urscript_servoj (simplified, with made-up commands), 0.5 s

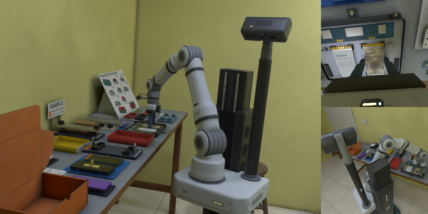R joints 115 25 100 0 55 -47, -163 -479 27, 0 0 -100, -93 -37 0, 58. Torso joints 294. Base. Camera 1366 634 502, -81 -56 -19, -58 81 7
servoj([2.0058, 0.4351, 1.7442, 0.0003, 0.9609, -0.8152])
rq_move(122)
set_torso([0.294])
set_base([0.000, 0.000, 0.0000])

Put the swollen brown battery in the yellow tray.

servoj([1.9699, 0.3605, 1.6926, 0.0000, 1.0871, -0.7793])
rq_move(128)
set_base([0.000, 0.000, 0.0005])
